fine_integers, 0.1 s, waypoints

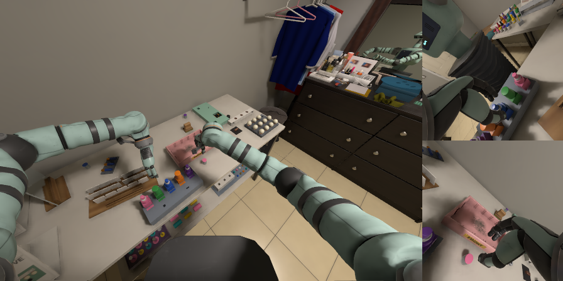R 531 53 138, 0 0 -100, 89 46 0, 38, tips 13 14 104, 20 64 105, 6 65 105. L 392 240 161, 0 -1 -100, 89 46 0, 30, tips 13 -18 105, 20 -61 105, 5 -61 106. Base. Head 0 45. Camera 93 3 672, 68 0 -74, 0 -100 0
53134,5347,13758,16273,26870,-7,3753,1263,1438,10421,1991,6422,10536,579,6480,10549,39205,23968,16111,16264,26849,-96,3036,1331,-1795,10490,1972,-6085,10541,549,-6096,10578,0,0,0,12,7861

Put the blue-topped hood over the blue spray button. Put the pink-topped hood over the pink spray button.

53263,5282,13684,16304,26842,69,3792,1290,1358,10499,2045,6453,10539,576,6486,10545,39330,23892,16088,16135,26954,-29,3124,1314,-1809,10490,1993,-6008,10540,552,-6078,10574,862,3679,-966,86,7866
